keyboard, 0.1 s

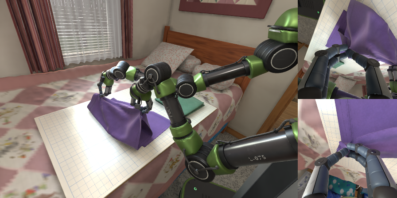R -250 472 775, -37 93 3, 73 31 -61, 0, tips 0 -6 141, 12 7 144, -12 7 144. L 7 402 548, 12 95 29, -98 6 20, 0, tips 0 5 141, 12 -7 144, -12 -6 143. Base. Camera 614, 5 53 85, 100 -9 0

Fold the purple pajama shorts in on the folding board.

R> d4 f4 w3 L> d4 f5 w4
